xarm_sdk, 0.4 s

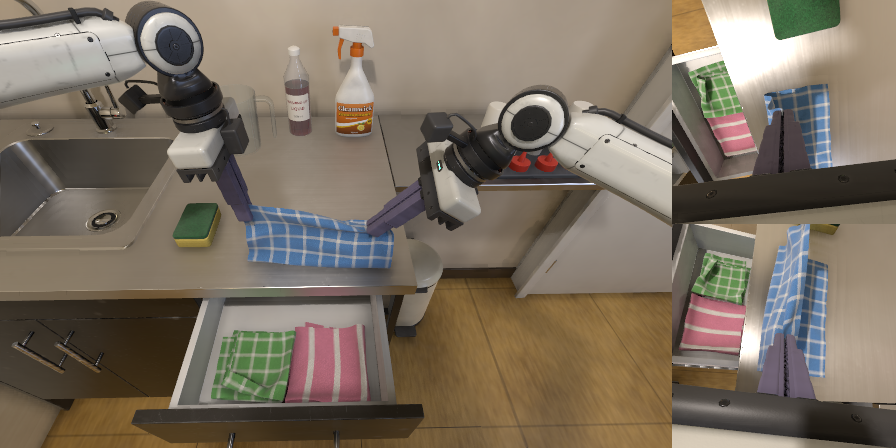R 504 -67 1002, 14 57 -81, 99 -4 14, 2. L 523 152 1017, 4 -11 -99, 100 -5 4, 2. Base. Head 0 46. Camera 151 0 1371, 70 0 -72, 0 -100 0
right.set_servo_cartesian([504.0, -66.6, 1001.6, 169.9, -34.6, 93.2])
right.set_gripper_position(15)
left.set_servo_cartesian([523.2, 151.7, 1017.0, 177.6, 5.9, 86.7])
left.set_gripper_position(13)
base.move(0.0, 0.0, 0.0)
head.move(0.0, 45.9)

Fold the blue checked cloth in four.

right.set_servo_cartesian([520.7, -68.8, 992.3, 171.5, -34.2, 92.3])
right.set_gripper_position(21)
left.set_servo_cartesian([545.2, 149.7, 1005.9, 178.3, 6.0, 86.9])
left.set_gripper_position(0)
base.move(0.2, 0.0, 0.0)
head.move(0.0, 45.8)
